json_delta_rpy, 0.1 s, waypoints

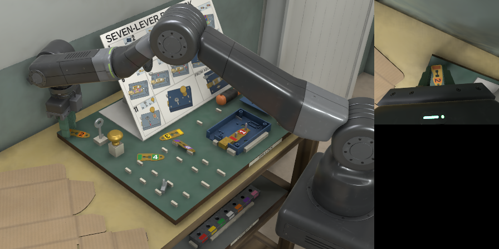R 782 138 854, -1 0 -100, 27 -96 0, 27. Base. Camera -36 885 1694, 40 -68 -61, -85 -52 2

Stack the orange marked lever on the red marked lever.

{"arm": {"position": {"x": -15.2, "y": -2.6, "z": 50.3}, "rotation": {"roll": 0.1, "pitch": -0.1, "yaw": 7.0}, "grip": 0.00}, "base": {"forward": 0.0, "left": 0.4, "turn_left": 0.0}}
